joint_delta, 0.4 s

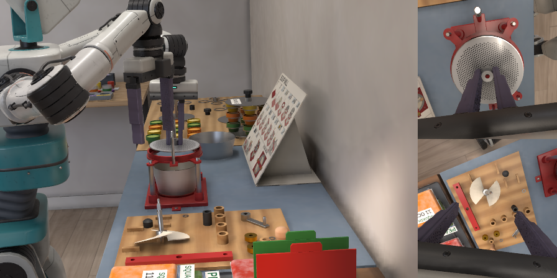R joints 120 75 -87 119 -66 113 -89, 326 -339 268, 0 0 -100, 66 75 0, 110. L joints 110 6 -102 84 -66 83 -28, 426 -29 161, -5 1 -100, -97 22 5, 21. Torso joints 375. Base. Camera 150 -1562 571, 23 94 -26, 97 -25 -4

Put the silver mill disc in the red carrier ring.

L491499494506492490505479 B500500500
